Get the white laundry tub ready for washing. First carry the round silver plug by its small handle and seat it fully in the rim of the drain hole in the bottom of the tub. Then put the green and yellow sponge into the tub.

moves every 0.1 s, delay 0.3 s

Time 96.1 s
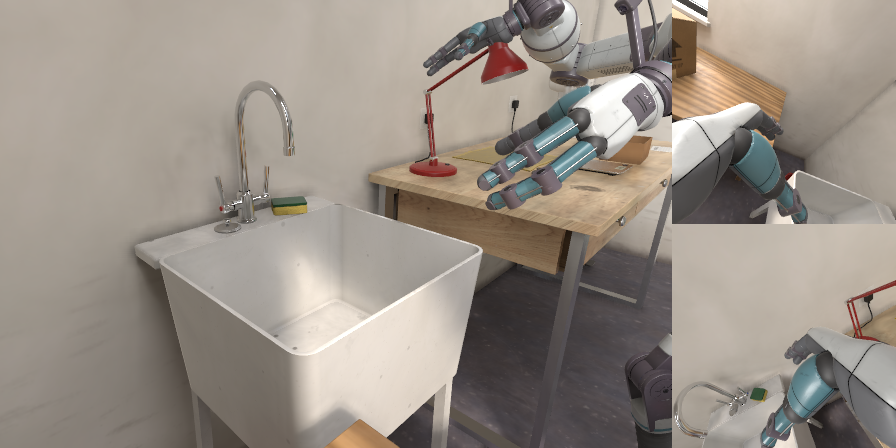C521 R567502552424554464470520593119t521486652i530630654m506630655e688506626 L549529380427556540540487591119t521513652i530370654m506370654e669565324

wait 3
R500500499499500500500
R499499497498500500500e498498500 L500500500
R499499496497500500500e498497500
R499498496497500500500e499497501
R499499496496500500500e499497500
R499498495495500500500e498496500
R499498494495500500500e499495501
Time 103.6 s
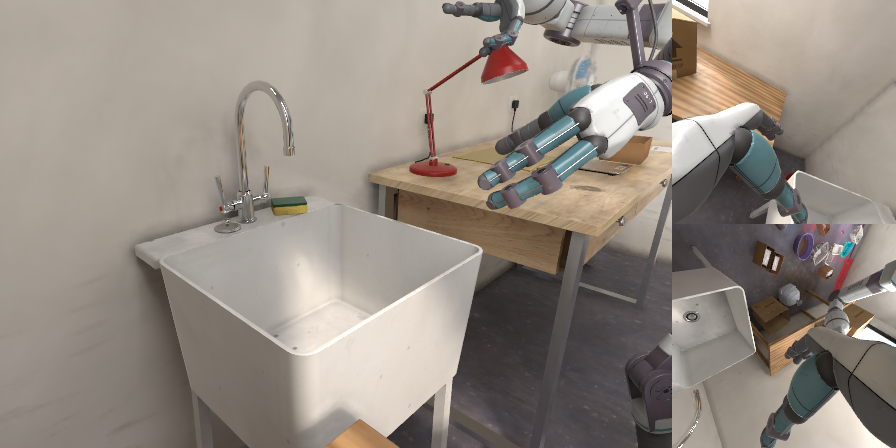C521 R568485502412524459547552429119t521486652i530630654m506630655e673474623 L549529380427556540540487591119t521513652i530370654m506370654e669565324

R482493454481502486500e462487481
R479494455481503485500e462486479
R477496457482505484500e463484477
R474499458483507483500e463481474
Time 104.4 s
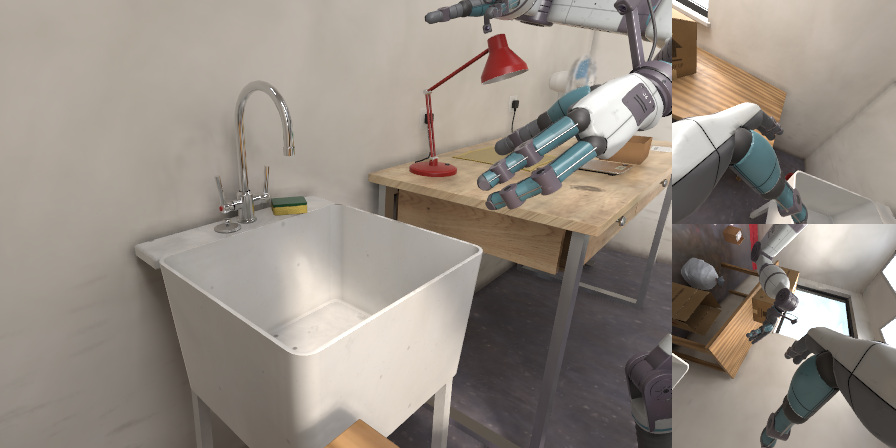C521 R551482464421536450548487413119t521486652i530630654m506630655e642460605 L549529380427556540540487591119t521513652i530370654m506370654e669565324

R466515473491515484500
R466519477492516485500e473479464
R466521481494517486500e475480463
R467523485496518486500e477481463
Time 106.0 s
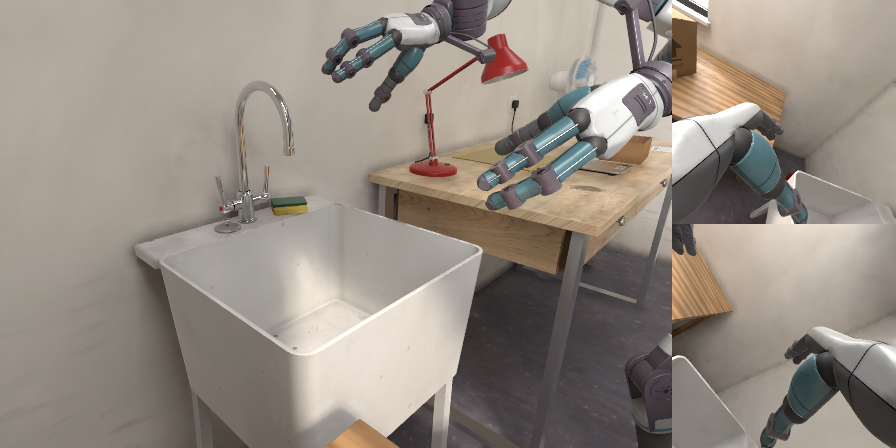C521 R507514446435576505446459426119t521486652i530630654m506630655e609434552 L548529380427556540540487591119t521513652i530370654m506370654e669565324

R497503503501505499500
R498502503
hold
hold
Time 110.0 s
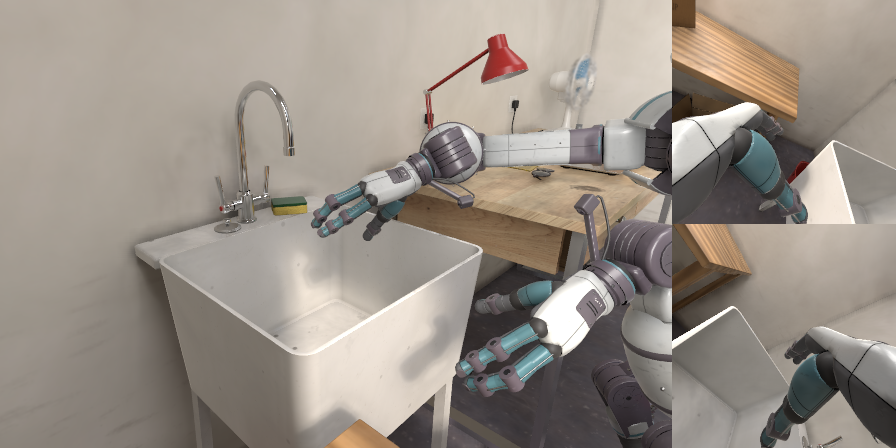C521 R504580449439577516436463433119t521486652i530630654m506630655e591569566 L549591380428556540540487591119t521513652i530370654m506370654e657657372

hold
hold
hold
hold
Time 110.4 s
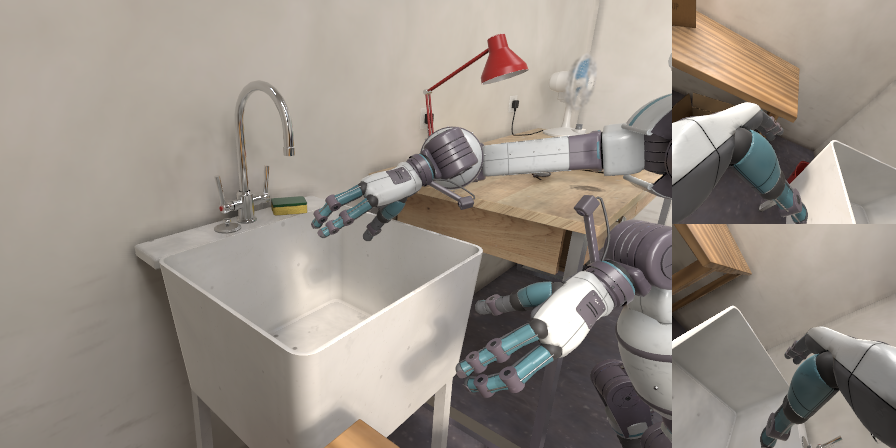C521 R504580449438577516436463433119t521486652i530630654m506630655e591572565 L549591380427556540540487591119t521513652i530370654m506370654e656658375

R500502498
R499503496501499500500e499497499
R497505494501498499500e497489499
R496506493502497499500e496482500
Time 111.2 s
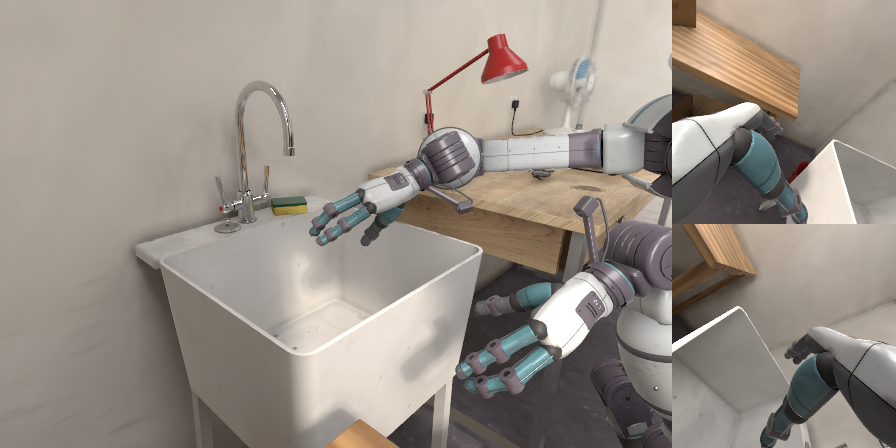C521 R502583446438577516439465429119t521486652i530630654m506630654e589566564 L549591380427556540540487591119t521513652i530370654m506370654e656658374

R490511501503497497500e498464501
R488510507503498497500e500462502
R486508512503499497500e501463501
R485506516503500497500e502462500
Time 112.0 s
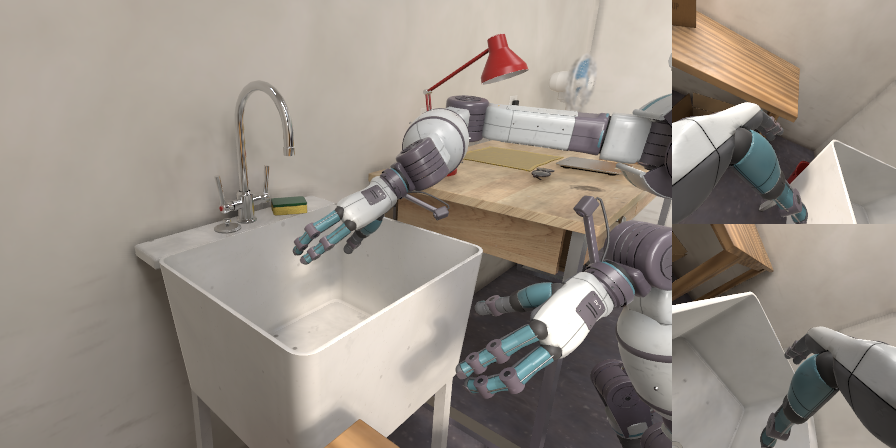C521 R492591452444580521439477424119t521486652i530630654m506630655e588536564 L549591380427556540540487591119t521513652i530370654m506370654e656658374

R487498522501503498500e506475501
R489497519e505479500 Le499502503
R492497515501502500500e504484500
R495498511e503491501
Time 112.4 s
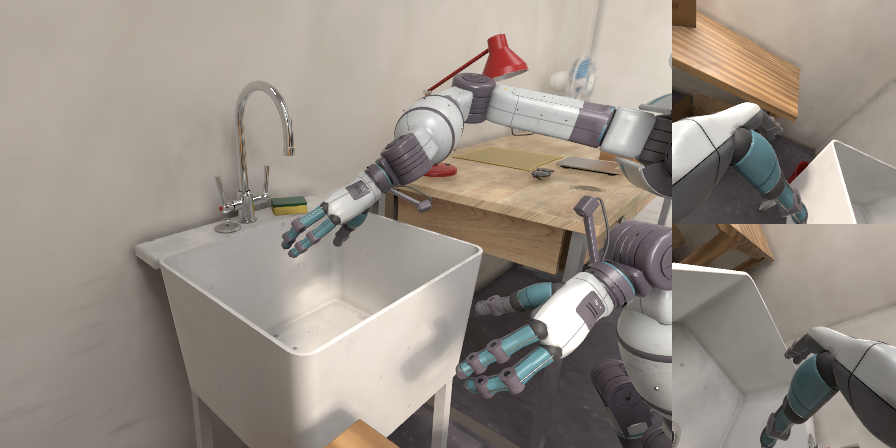C521 R487590461446581524437480425119t521486652i530630654m506630655e591524564 L549591380427556540540487591119t521513652i530370654m506370654e657658375

R497497505500501500500e502495501
Re500498499
hold
hold
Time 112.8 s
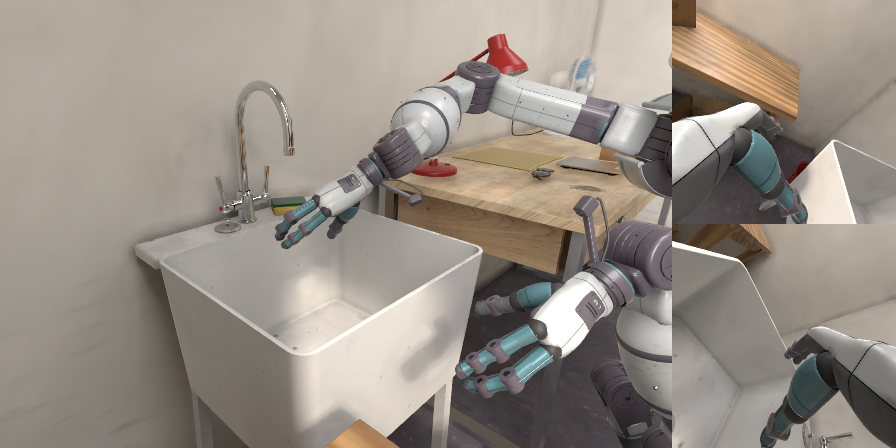C521 R484589466447581525435480426119t521486652i530630654m506630655e592519565 L549591380427556540540487591119t521513652i530370654m506370654e656658375

hold
R494503507500499499500t500503501i500497501m500497500
R488506515501498498500t500506501i500494501m500493500
R481509524501498496500t500509501i500491501m500490500
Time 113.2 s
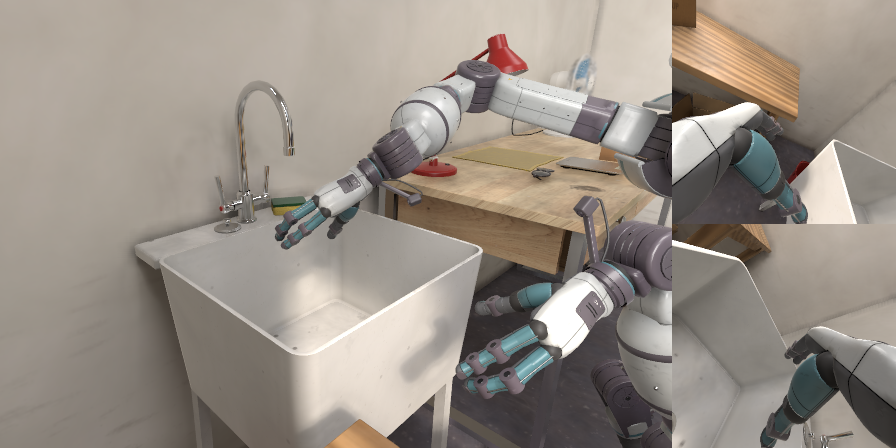C521 R484589466447581525435480427119t521486652i530630654m506630655e592519564 L549591380427556540540487591119t521513652i530370654m506370654e657658375

R477510528502497496500t500510500i500490500m500489500
R475510530502497496500t500510500i500490500m500489500e500496498
R475509529502497496500t500511500i500490500m500489500e500494496
R476507529502497495500t500511500i500490500m500489500
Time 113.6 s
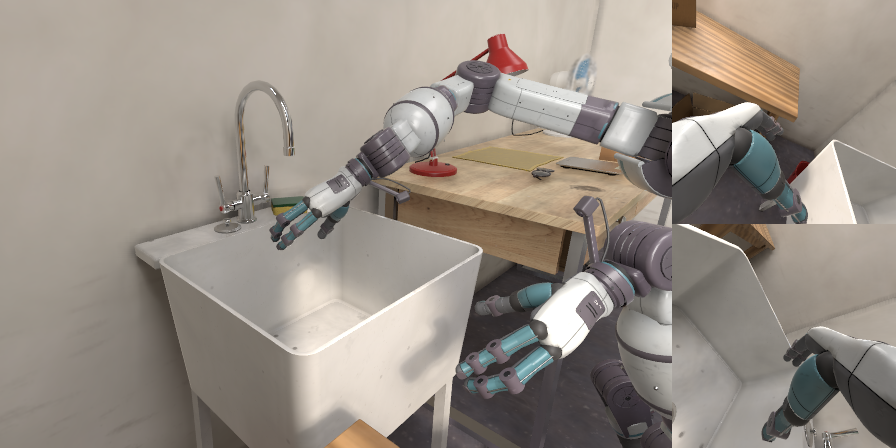C521 R477592475450583525437485424104t522496653i530620655m506620654e593519565 L549591380427556540540487591119t521513652i530370654m506370654e657658375

R477505528502496495500t500511500i500489500m500489500
R478503527501495498500t500511500i500489500m500489500 L500500500
R479502527501494500500t500511500i500489500m500489500
R481499526500494502500t500510500i500490500m500495500
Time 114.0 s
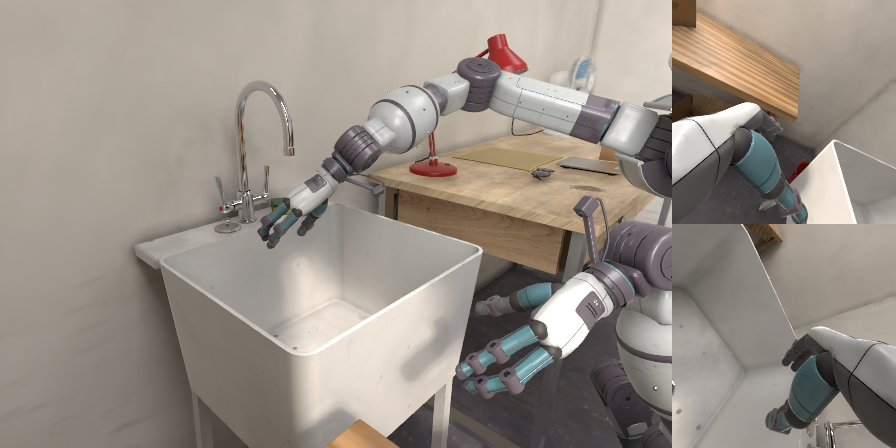C521 R467596487454585526440491421077t522509653i530606655m506606654e592518563 L549591380427556540540487591119t521513652i530370654m506370654e656658375

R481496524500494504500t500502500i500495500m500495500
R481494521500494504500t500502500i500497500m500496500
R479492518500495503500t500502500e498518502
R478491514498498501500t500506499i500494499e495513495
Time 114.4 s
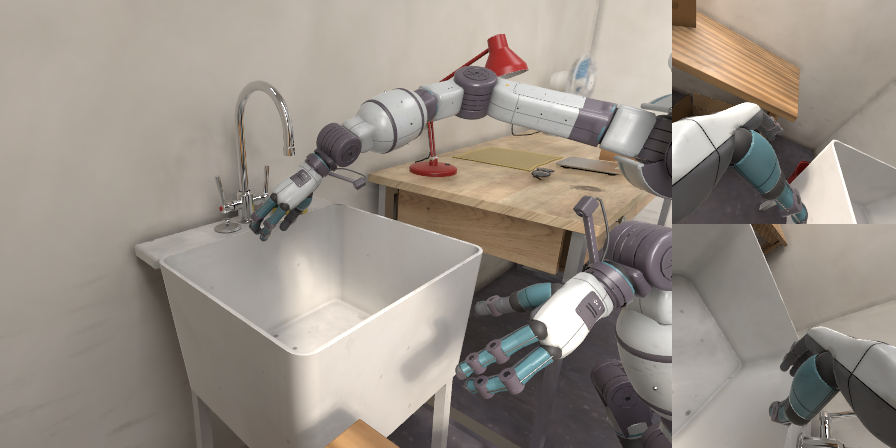C521 R459595497450584522447491416055t522520653i530594655m506597655e592525567 L549591380427556540540487591119t521513652i530370654m506370654e656658375

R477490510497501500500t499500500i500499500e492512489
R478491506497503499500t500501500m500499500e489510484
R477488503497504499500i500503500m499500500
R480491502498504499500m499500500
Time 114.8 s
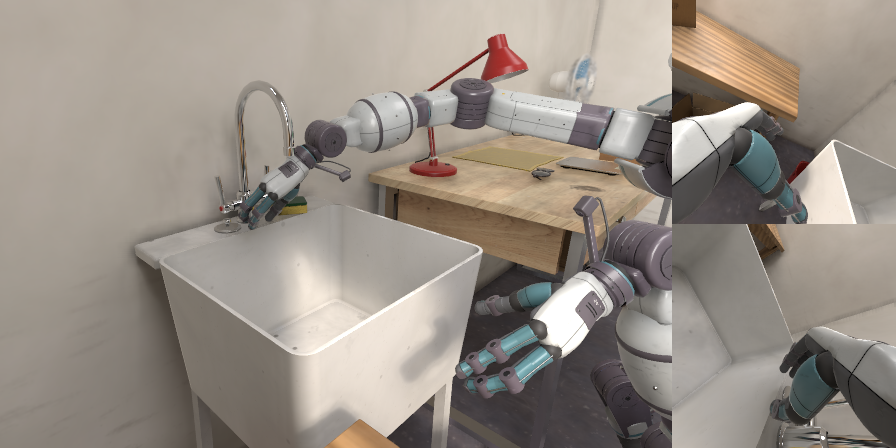C521 R450592503448584518450488414048t522523653i530590654m506593654e590532565 L549591380427556540540487591119t521513652i530370654m506370654e656658375

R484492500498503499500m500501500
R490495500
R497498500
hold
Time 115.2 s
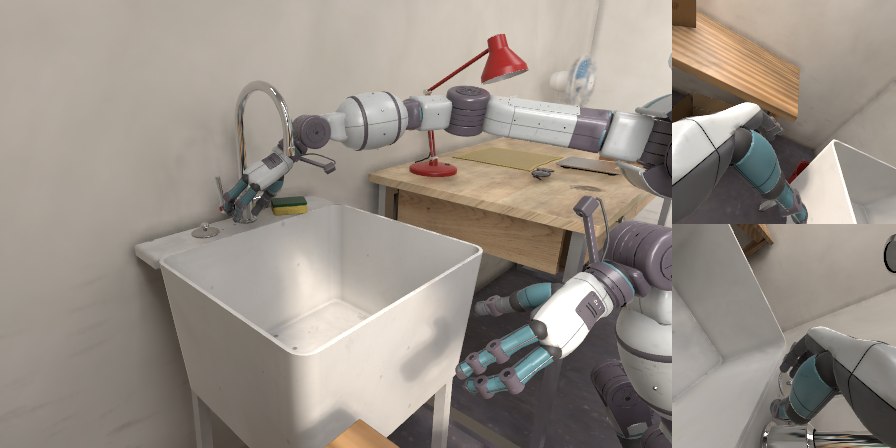C521 R441588504451586517446485417050t521523653i530593654m505593654e585535557 L548591380427556540540487591119t521513652i530370654m506370654e656658375

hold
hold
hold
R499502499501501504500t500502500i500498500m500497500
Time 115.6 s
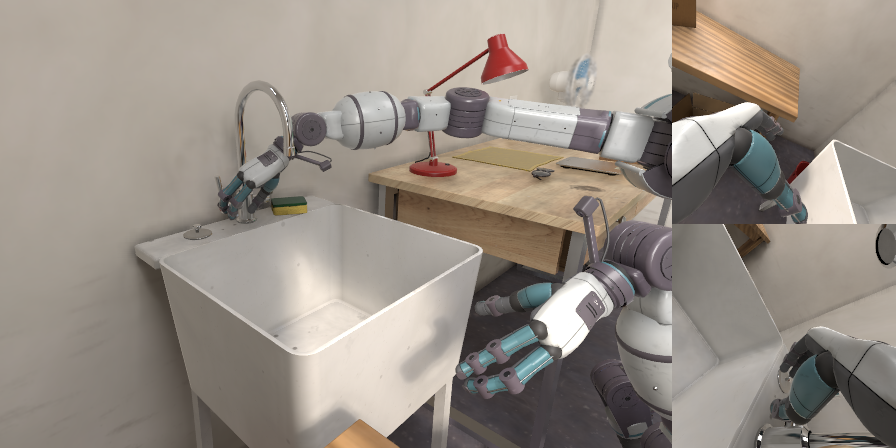C521 R440587504451586517446485417051t521523653i530593654m506594654e585535556 L549591380427556540540487591119t521513652i530370654m506370654e656658375

R500503498501502507500t500503500m500499500
R501504496501502510500t501513498i500492499m500496499
R501505496502502512500t500502500i500498500m500498500
R500505496502501511500t500507499i500495499m500496499
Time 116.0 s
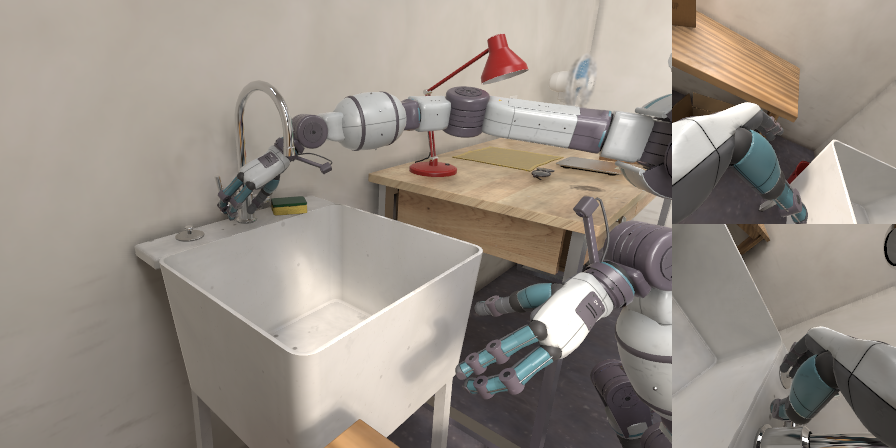C521 R440588504447583518445483418048t521524653i530592654m506592654e586534558 L549591380427556540540487591119t521513652i530370654m506370654e656658375

R501504496501501508500t499495501i500502501m500500501
R501504497501501507500e501498503
R501504497501501507500e502510508
R500506497501501507500e502522511
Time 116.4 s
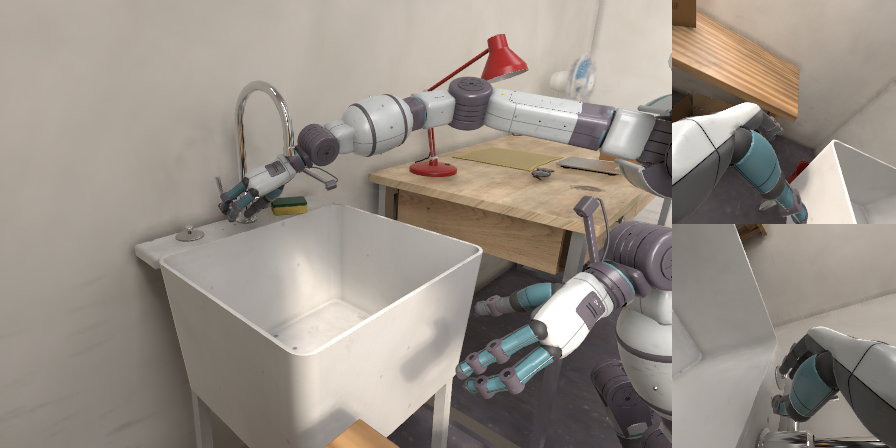C521 R440589502436574521446477419037t522530652i530587654m506589654e588528560 L549591380427556540540487591119t521513652i530370654m506370654e656658375

R499504497501501508500e501531512
R497504496501501509500e501539511
R495502496502501510500
R492503497503503510500
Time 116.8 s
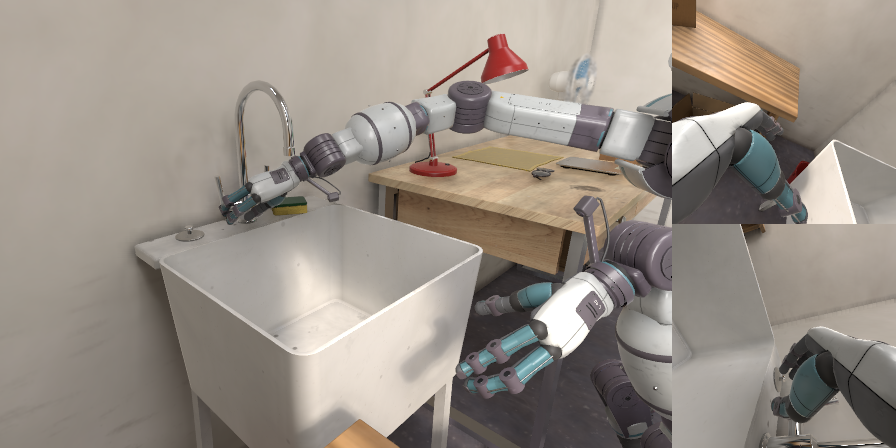C521 R440591500428565524448472419044t521526653i530590655m506590655e588536564 L549591380427556540540487591119t521513652i530370654m506370654e656658375

R489503496504504510500
R483503492507507509500
R477503490510509508500
R473502488511510507500
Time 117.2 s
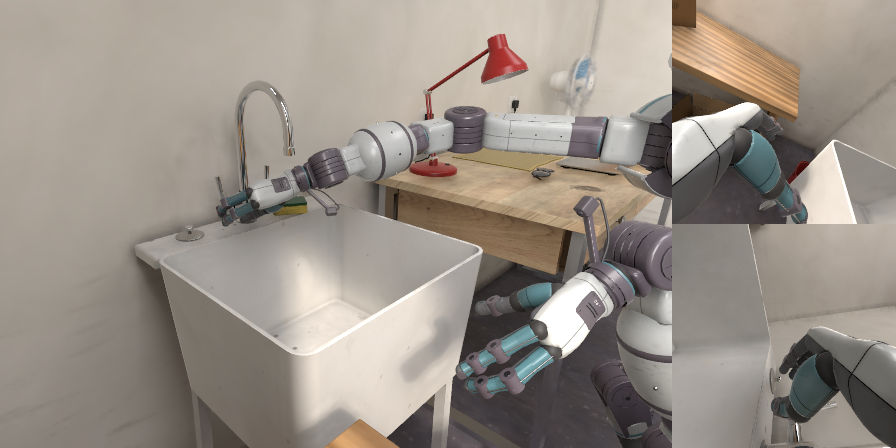C521 R436591499422556528449469420044t521526653i530590655m506590655e588552565 L549591380427556540540487591119t521513652i530370654m506370654e656658375

R472502489511510506500
R477501491509508505500
R483501493507506504500e490504466
R491501497504504502500
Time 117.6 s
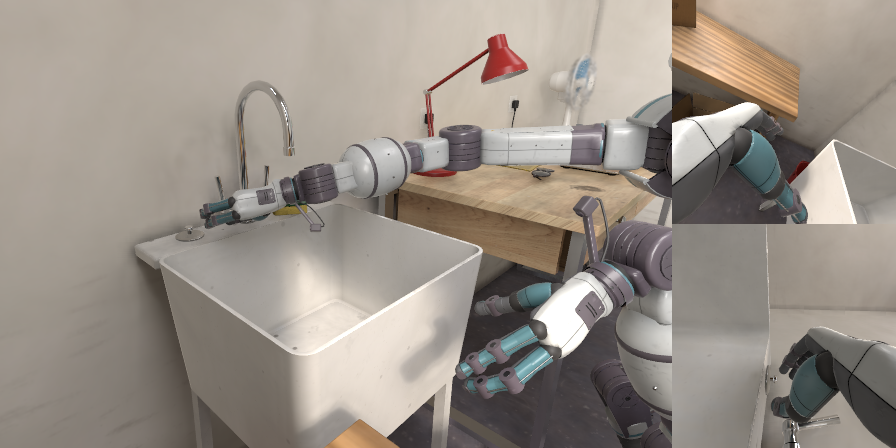C521 R426592496422543545441474423044t521526653i530590655m506590655e582560549 L548591380427556540540487591119t521513652i530370654m506370654e656658375

L500500500
R500500501
hold
hold
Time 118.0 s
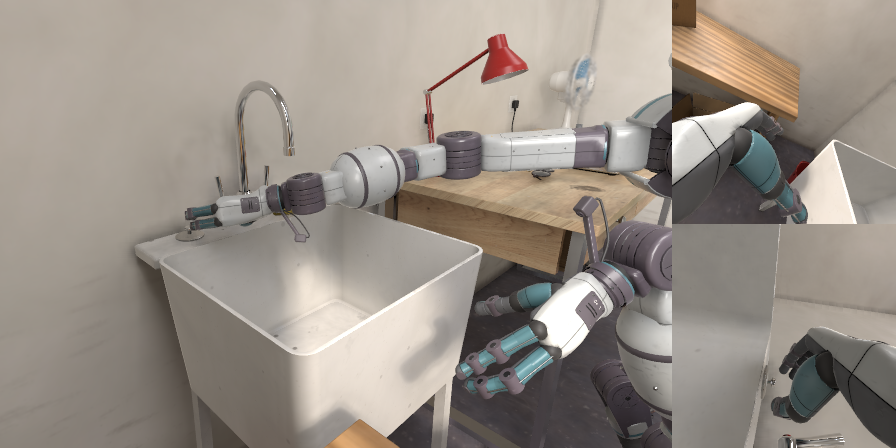C521 R421592494424538552438477425044t521526653i530590655m506590655e579560539 L549591380427556540540487591119t521513652i530370654m506370654e656658375

R500500500
R495501499500499500500t500501500i500499500m500499500
R488504496500498500500t501507499i500495499m500497499
R481507497500497500500t500502500i500498500m500498500
R479508500t500504499i500497499m500498499
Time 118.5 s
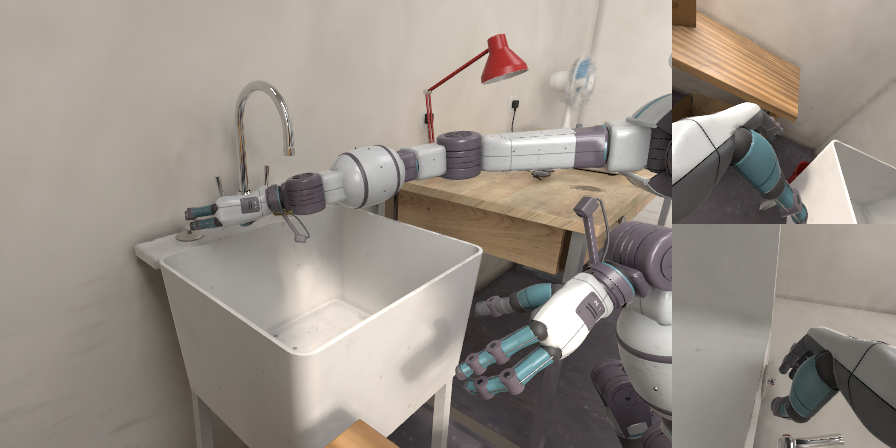C521 R420592494423538552438477425043t521526653i530589655m506590655e579560538 L549591380427556540540487591119t521513652i530370654m506370654e656658375

R481506506t501510498i500493499m500496499
R486503507t500500501i500499500m500499500
R492501506t500505500i500496500m500498500
Rt499494502i500504501m500501501
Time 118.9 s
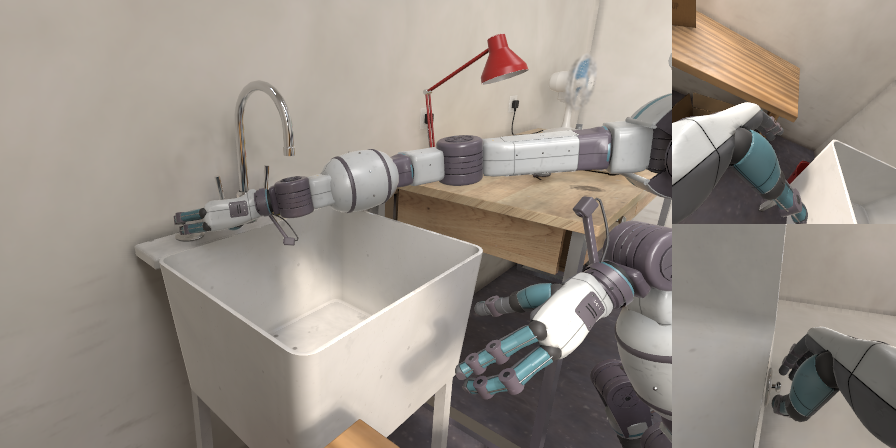C521 R413595494422538550440477423033t522532652i530585654m506587654e577562526 L548591380427556540540487591119t521513652i530370654m506370654e656658375

Rt500496500
hold
Rt500498500
Rt500505500i500496500m500496500
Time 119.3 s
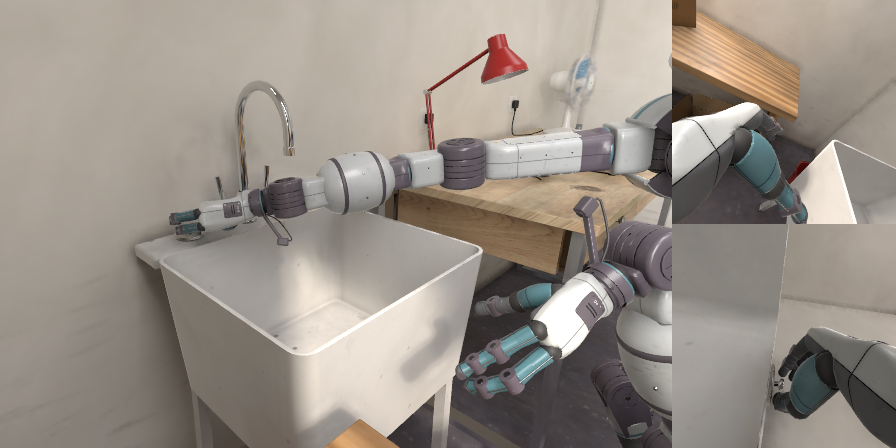C521 R411595496422538550440477423034t521531653i530585655m506586655e576562522 L548591380427556540540487591119t521513652i530370654m506370654e656658375

Rt500505500i500494500m500495500
Rt500505500m500494500
Rt500504500i500494500m500494500
Ri500494500m500494500
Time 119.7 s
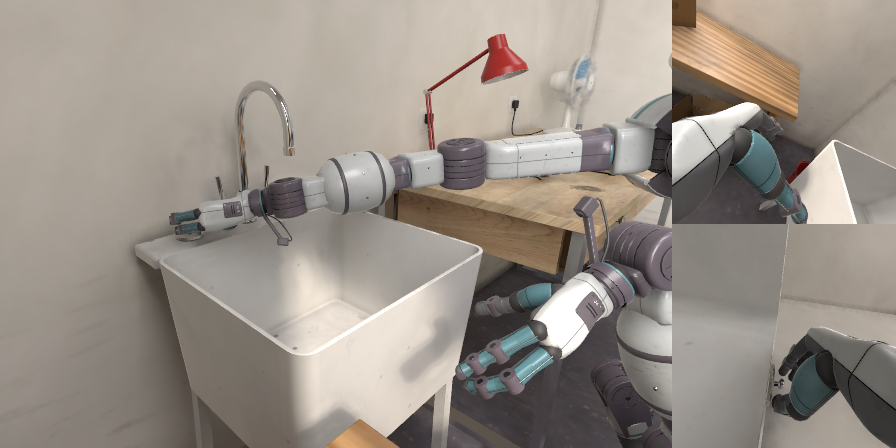C521 R411595496422538550440477423030t521533653i530583655m506583655e576562522 L548591380427556540540487591119t521513652i530370654m506370654e656658375

Rt500503500i500494500m500494500
Rt500504500i500494500m500494500
Rt500504500i500496500m500494500
Rt500499500i500499500m500494500
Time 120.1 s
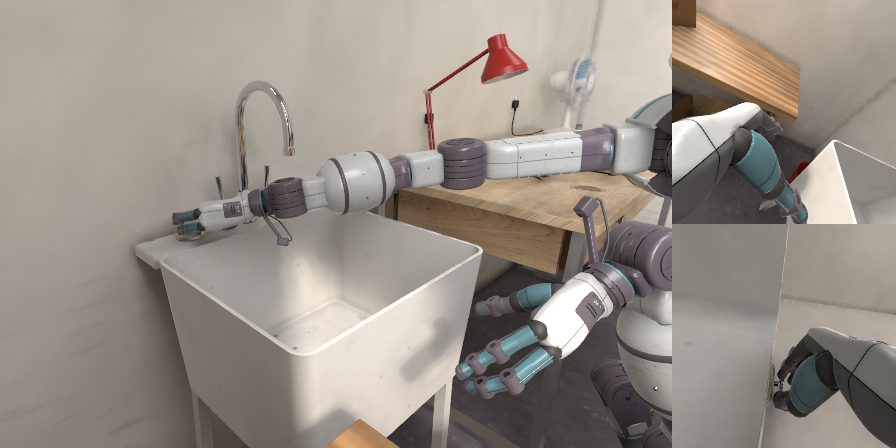C521 R411595496422538550440477423019t522537653i530576655m506576655e576562522 L548591380427556540540487591119t521513652i530370654m506370654e656658375

Ri500500499m500494500
Rm500494500
Rt500505499i500495499m500499499
Rt501510498i500492498m500500498
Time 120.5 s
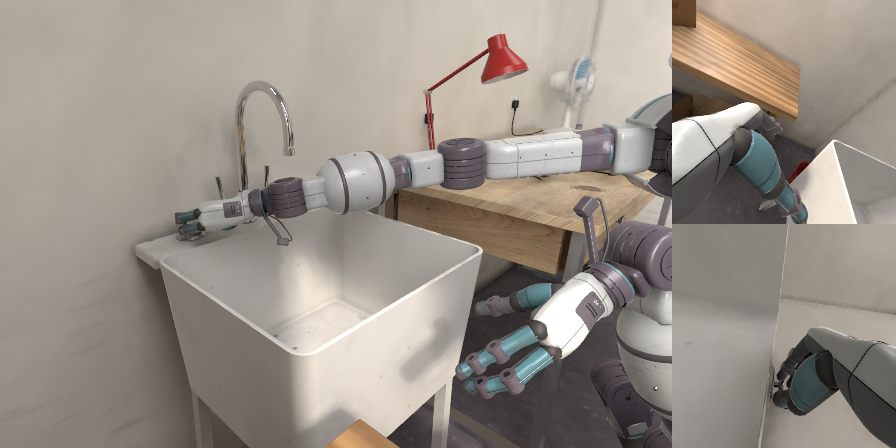C521 R411595496422538550440477423015t521536653i530575655m506569655e576562522 L548591380427556540540487591119t521513652i530370654m506370654e656658375

Rt501514497i500490497m500500498
Ri500490497m500499499
hold
Rm500499500
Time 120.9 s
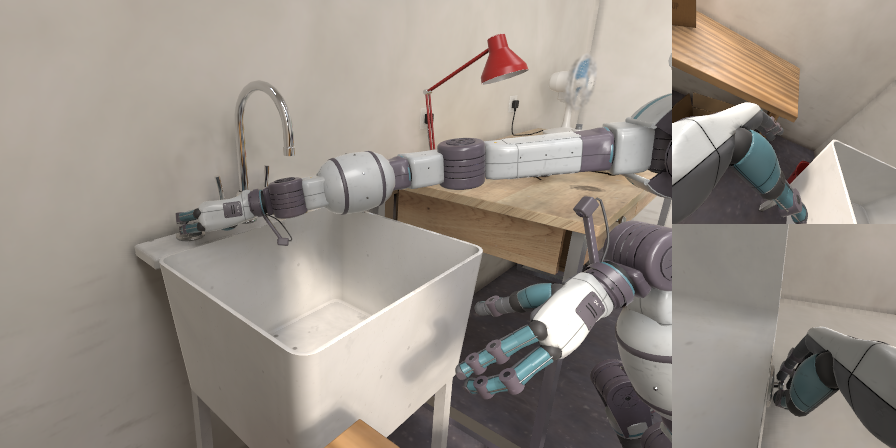C521 R411595496422538550440477423011t521539653i530574655m506567653e576562522 L548591380427556540540487591119t521513652i530370654m506370654e656658375

Ri499489497
hold
hold
R506497500500499500500
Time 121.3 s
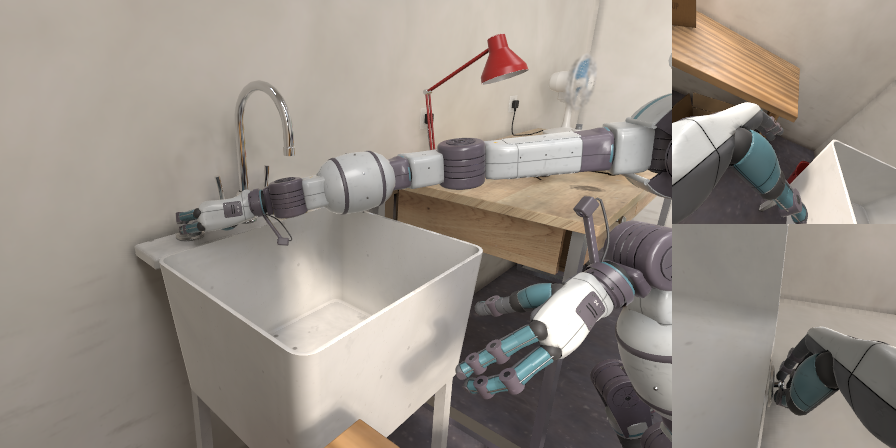C521 R411595496422538550440477423010t521539653i530574655m506566653e576562522 L549591380427556540540487591119t521513652i530370654m506370654e656658375

R515493499
R524493502
R530496503500499500500e510497550
R531499506500498500500e513497550
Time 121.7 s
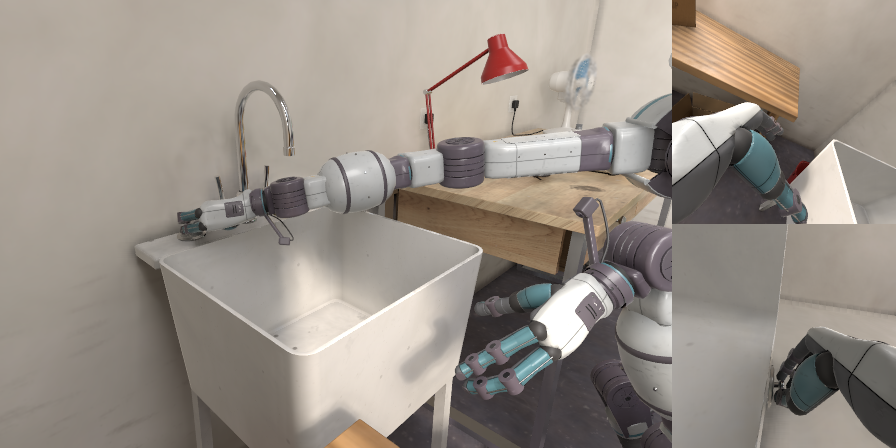C521 R413594495421538549441477423010t520540653i530574656m506565653e577562529 L548591380427556540540487591119t521513652i530370654m506370654e656658375

R531500509500498500500e514498546
R530501514500498500500
R529500517500498500500
R527502519
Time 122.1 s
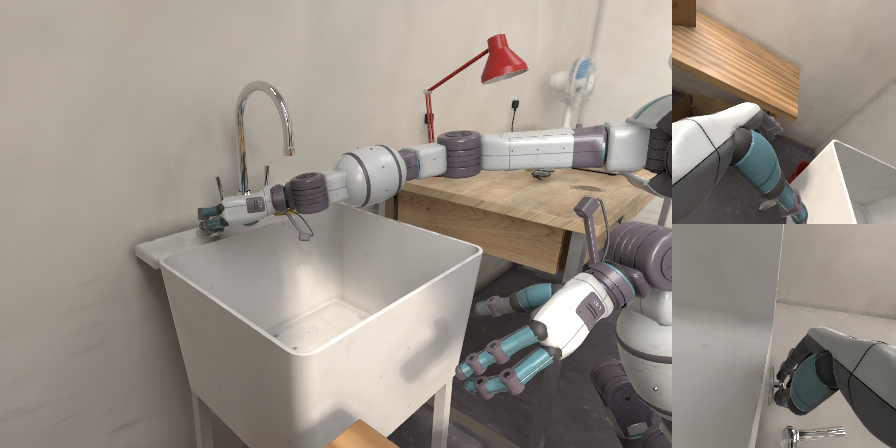C521 R428593498420537548443477422010t520540653i530574656m506565653e582561550 L548591380427556540540487591119t521513652i530370654m506370654e656658375

R524503519500499499500
R517506516499499497500t503510497i500489496
R510506511497499495500
R504504505495499493500
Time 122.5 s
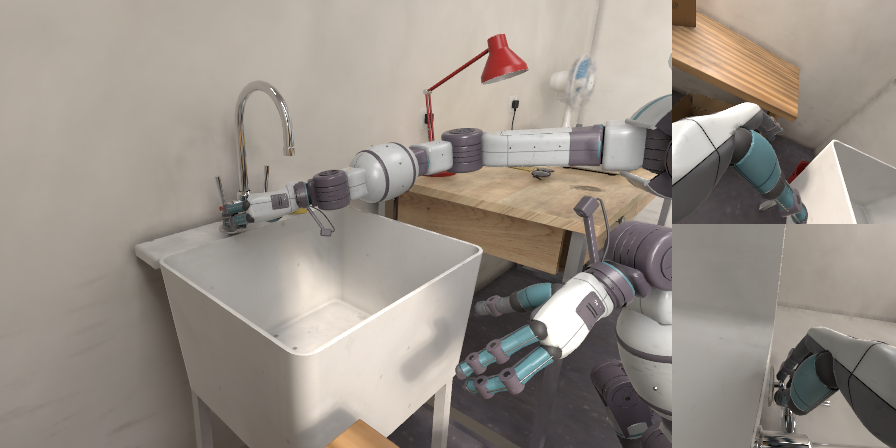C521 R438593505419537546444477420010t520540653i530574656m506565653e589562566 L548591380427556540540487591119t521513652i530370654m506370654e656658375

R500500502494499491500
R499499501494499490500e496472497
R498499501494499489500
R498499501494499489500
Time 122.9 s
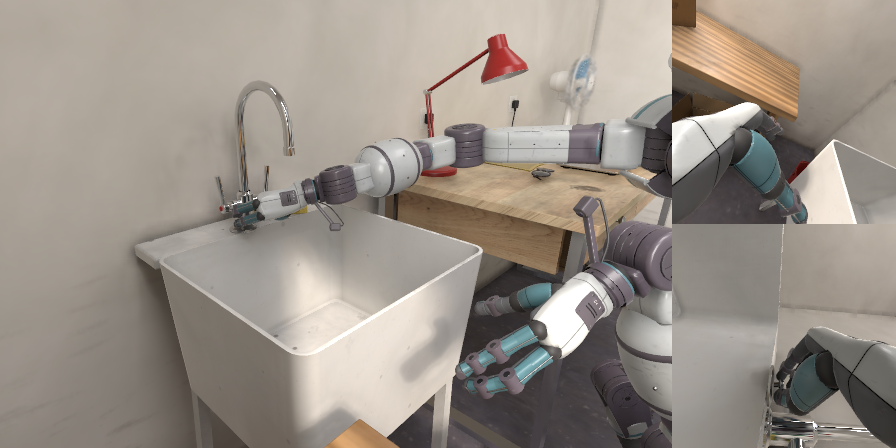C521 R440595508422547542443477421010t522540653i530574655m506565653e591558569 L548591380427556540540487591119t521513652i530370654m506370654e656658375

R499499501494499490500
R499499502494499490500
R498500502494499490500
R498499501495499490500
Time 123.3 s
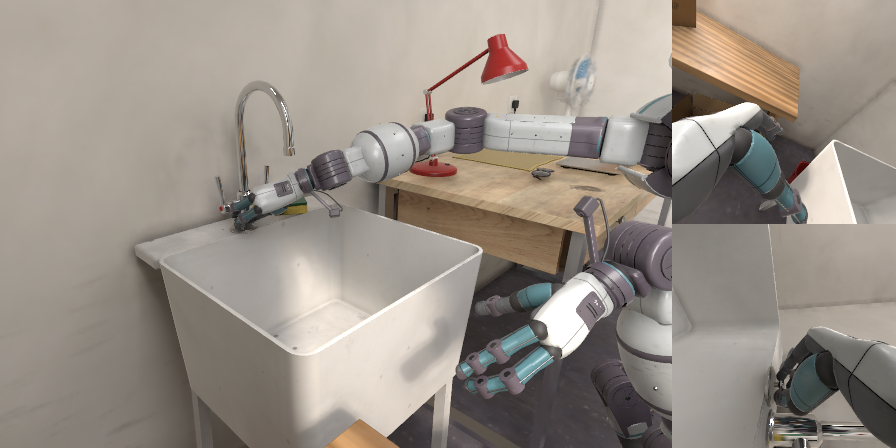C521 R440595508430561537441479422010t521540653i530574655m506565653e590546567 L549591380427556540540487591119t521513652i530370654m506370654e656658375

R499499501495499491500
R498499501494500491500
R498500501494500491500
R498499500495499491500
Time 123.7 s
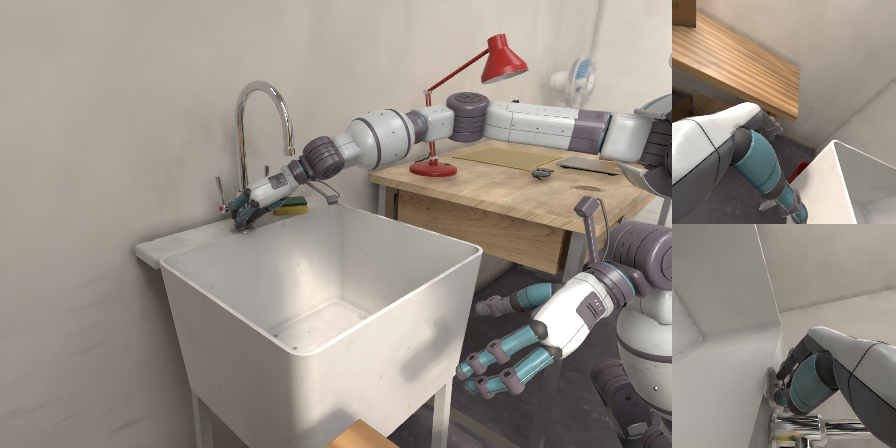C521 R440595508438572531440481423010t521540653i530574655m506565653e588537563 L549591380427556540540487591119t521513652i530370654m506370654e656658375

R499500501495499491500
R498500501495499492500
R499500500496499493500
hold
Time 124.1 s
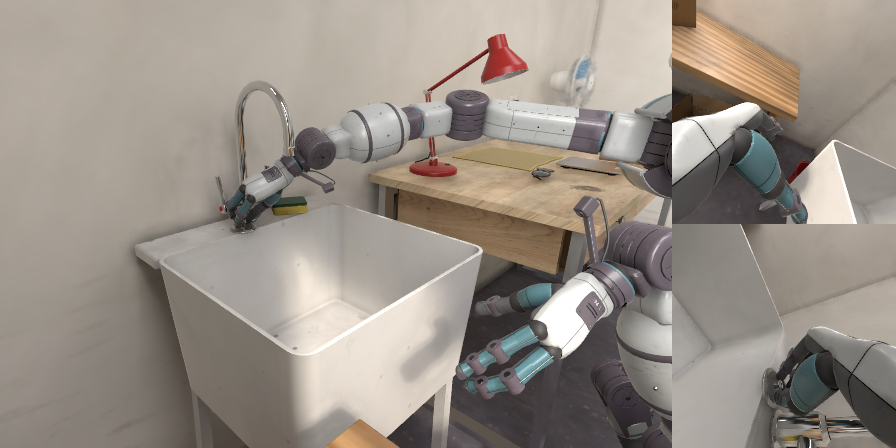C521 R439595509447581524438483423010t521540653i530574655m506565653e586538560 L548591380427556540540487591119t521513652i530370654m506370654e656658375

R500501500499500498500t504510498i499488496
hold
hold
R506496498e504491506
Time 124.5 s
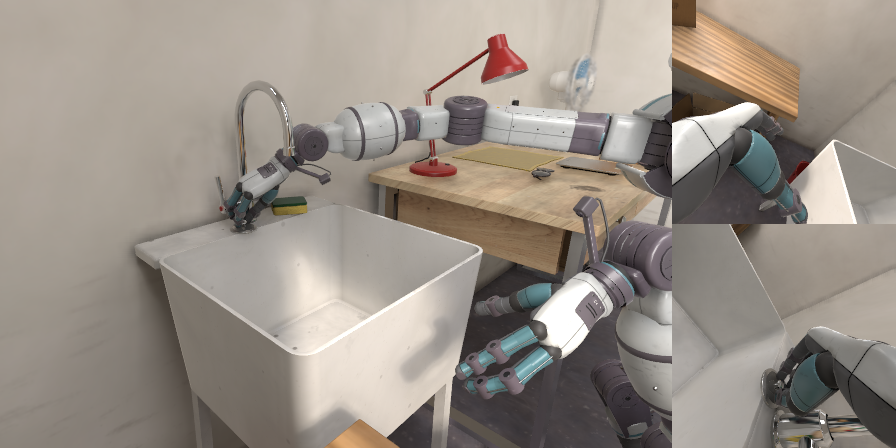C521 R439595508453586521438484424009t521540653i530574655m506565653e585540558 L548591380427556540540487591119t521513652i530370654m506370654e656658375

R514491495499499500500e509487515
R525487493496497498500e512488523
R533489492492496495500e516495529
R534494493490495494500e517502530
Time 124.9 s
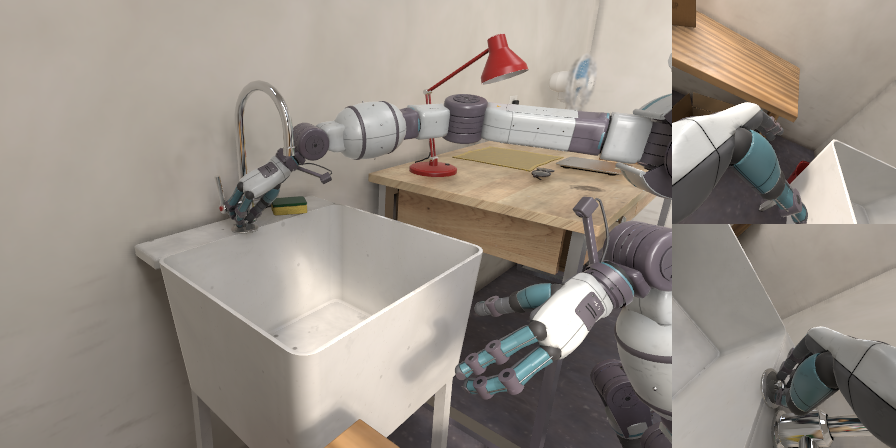C521 R442593507453586520438484423010t522539653i530573655m506565653e587538561 L548591380427556540540487591119t521513652i530370654m506370654e656658375

R531502492490496493500e514505524
R524512488494503493500
R518521484500510494500
R514531479505513495500
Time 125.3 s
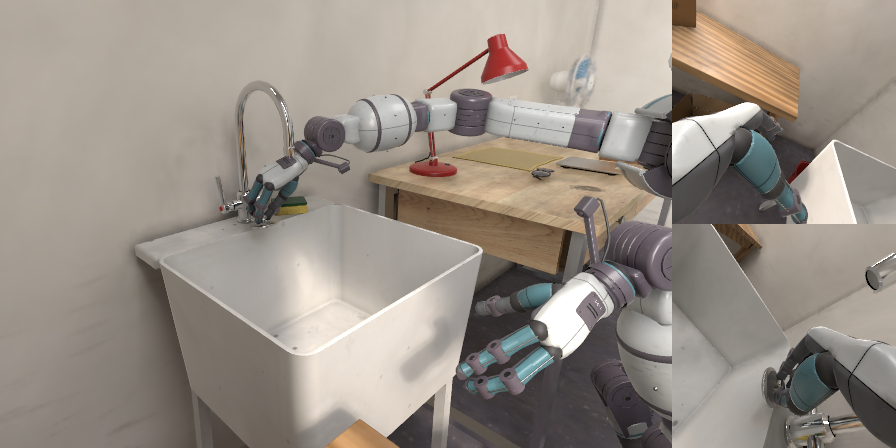C521 R457592503460591506440479423010t522539653i530573655m506565653e593537572 L549591380427556540540487591119t521513652i530370654m506370654e656658375

R510538478506514496500 L500500499
R507544479506515496500
R505545479507516495500e483501466
R506543479507518495500e481503461
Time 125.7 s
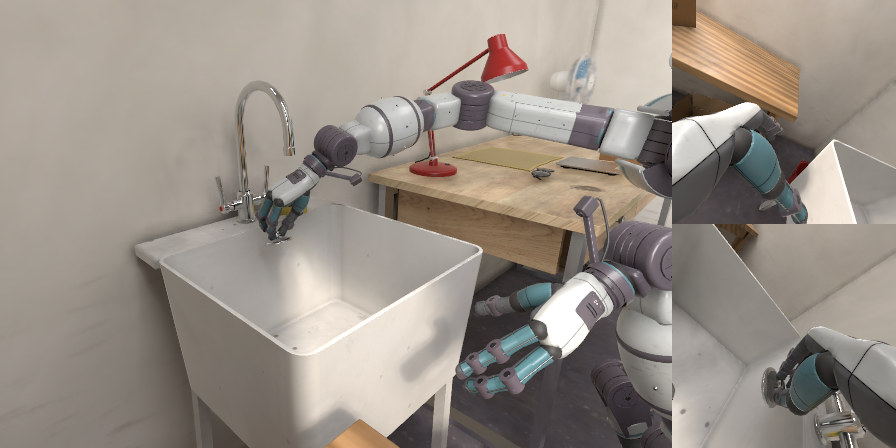C521 R463606496468593519426487434010t522539653i530573655m506565653e591531567 L549591380427556540540487591119t521513652i530370654m506370654e656658376

R506538480507518495500
R508535483506518497500
R509534485505519499500 L500500501
R510532487504520501500e489513469
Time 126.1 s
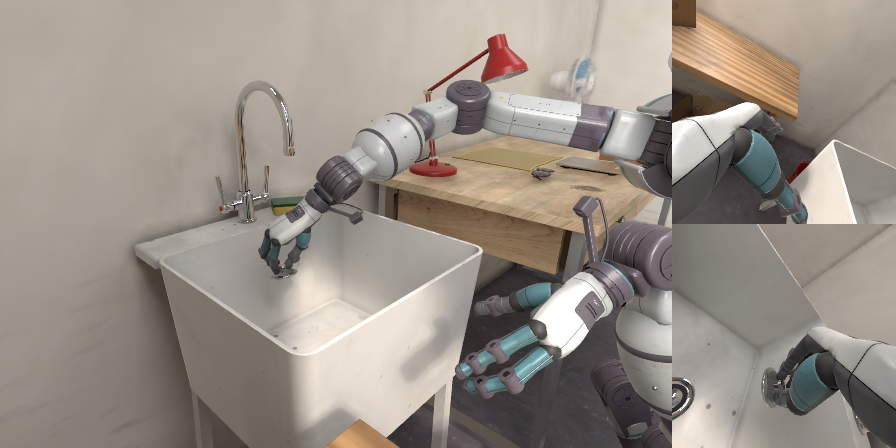C521 R466623488481592534411499454010t522539653i530573655m506565653e584533553 L548591380427556540540487591119t521513652i530370654m506370654e656658375

R511528488504519503500e490512470
R513525490504519504500e492511472
R514522491503520504500e493512473
R514520492503520503500
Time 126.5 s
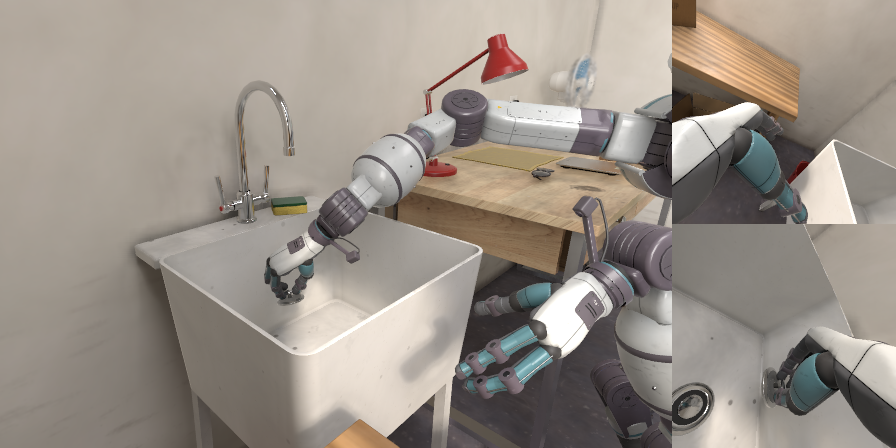C521 R470635484489590542403499477010t522539653i530573655m506565653e579538540 L548591380427556540540487591119t521513652i530370654m506370654e656658375

R513520493503519503500e495522477
R512517493503519503500e497532482
R513518494503520503500e498539482
R513519495503520503500
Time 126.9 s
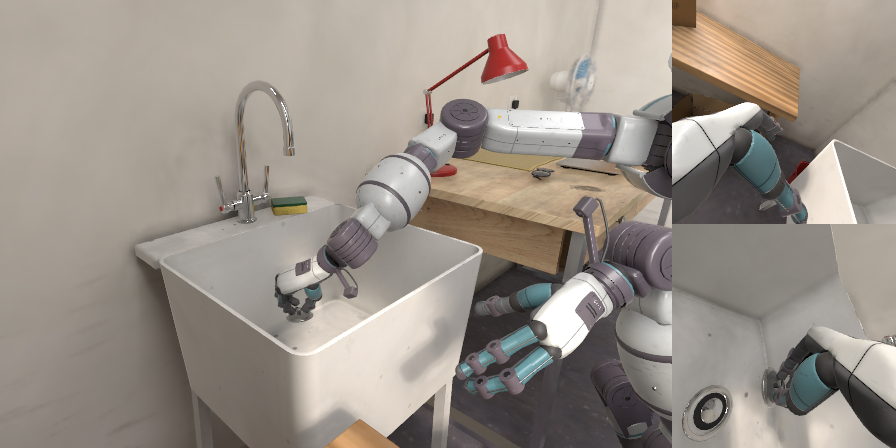C521 R476643481497588547400494505010t522539653i530573655m506565653e576545530 L548591380427556540540487591119t521513652i530370654m506370654e656658376

R513519494503519503500
R512517494503518503500 L500500499
R512516495503517502500
R509512496503514502500
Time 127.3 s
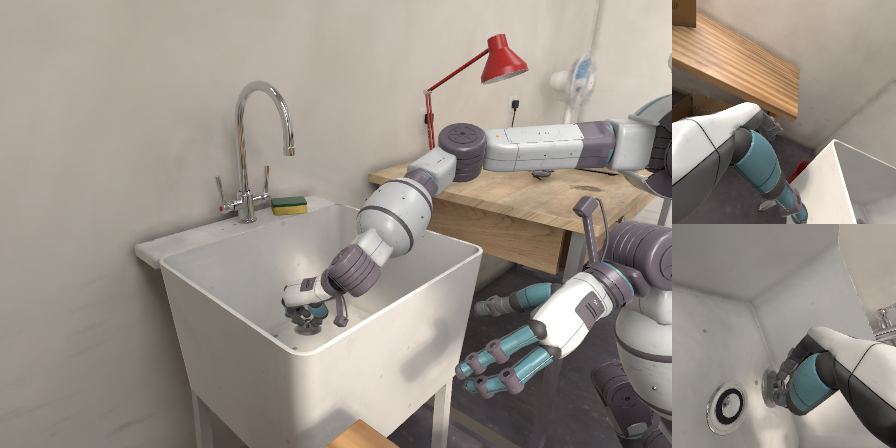C521 R482652478508587549407488536010t522539653i530573655m506565653e576558521 L548591380427556540540487591119t521513652i530370654m506370654e656658376

R507509497502510501500
hold
hold
R500500500
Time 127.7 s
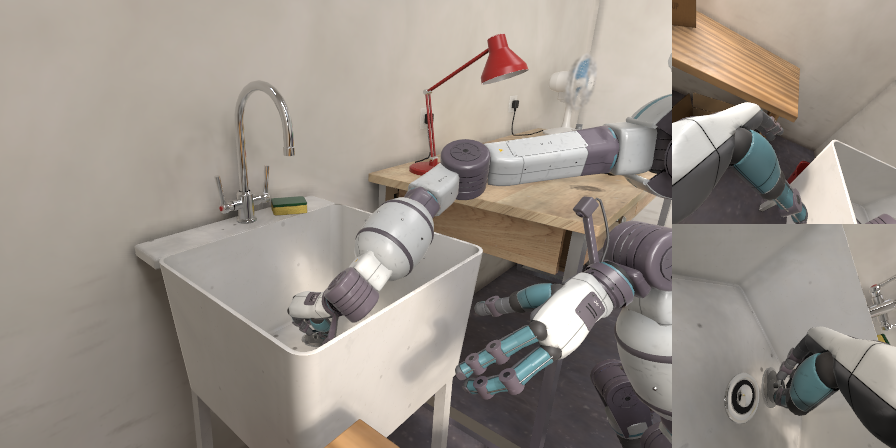C521 R486656477514586550415484551010t522539653i530573655m506565653e576565511 L548591380427556540540487591119t521513652i530370654m506370654e656658375

R500500500500500501500
hold
hold
R500508500501499499500
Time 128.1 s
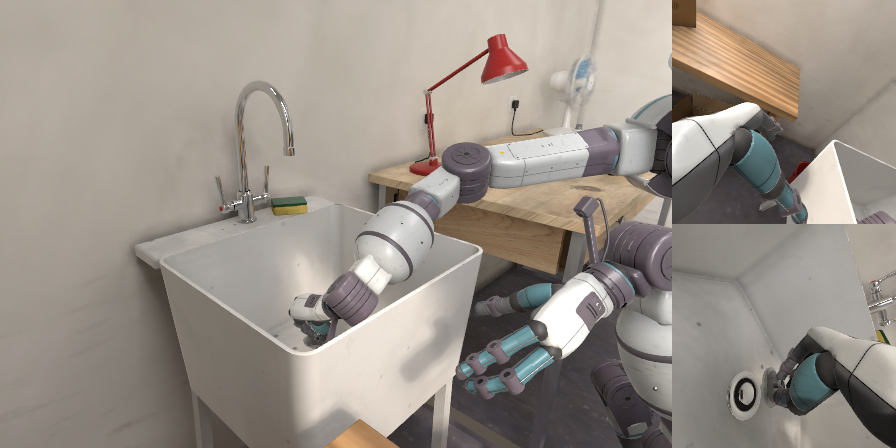C521 R486656476514586550416484552010t522539653i530573655m506565653e576566511 L548591380427556540540487591119t521513652i530370654m506370654e656658375

R501518500502497498500
R501527500503495498500e502513491 L500500500
R501528501503495498500
R501523500502496499500
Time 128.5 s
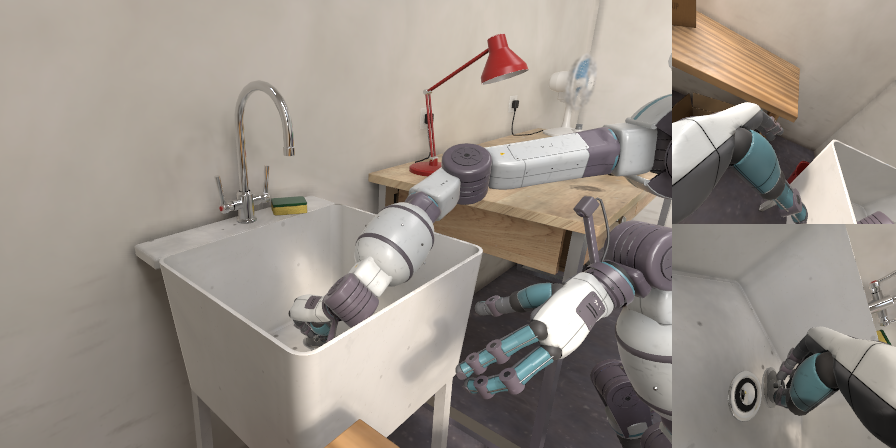C521 R487660477514585551415484550010t522539653i530573655m506565653e576568510 L549591380427556540540487591119t521513652i530370654m506370654e656658375

R500516501
R500510500
R500508500
R499506499
